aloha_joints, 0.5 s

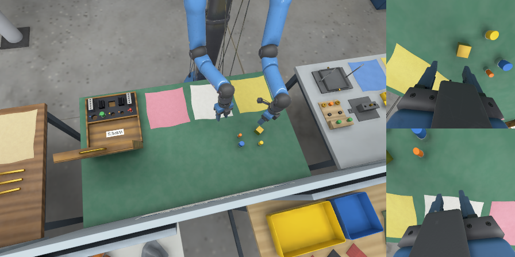R joints -13 12 98 0 -98 -1, 538 -109 112, 20 5 -98, 24 -97 0, 40. L joints -9 27 75 0 -102 42, 590 139 105, 0 0 -100, 55 -83 0, 63. Torso joints 801. Base. Camera 936 -438 1166, -32 13 -94, 20 98 7
[-0.152, 0.469, 1.317, -0.001, -1.787, 0.735, 0.67, -0.225, 0.207, 1.710, 0.002, -1.707, -0.020, 0.43, 0.801, 0.000, 0.000, 0.000]

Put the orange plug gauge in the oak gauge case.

[-0.152, 0.469, 1.317, -0.001, -1.787, 0.735, 0.67, -0.225, 0.207, 1.710, 0.002, -1.707, -0.020, 0.43, 0.801, 0.002, 0.012, 0.000]
